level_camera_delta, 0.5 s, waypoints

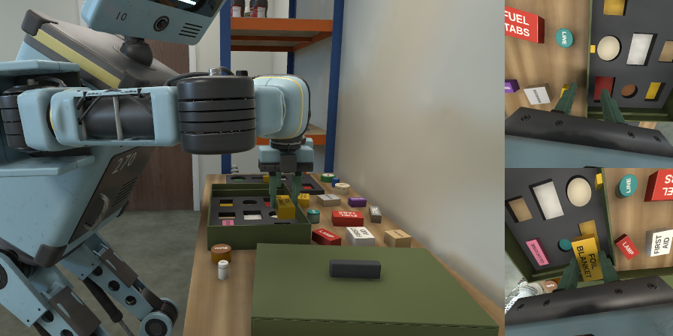R 72 252 737, 0 100 0, 100 0 8, 35. L 103 261 922, -1 100 0, -100 -1 10, 44. Base. Camera 341, 0 23 97, 100 -1 0

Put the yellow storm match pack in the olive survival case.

R507537512500499500497 L546520553501507500500 B500500500
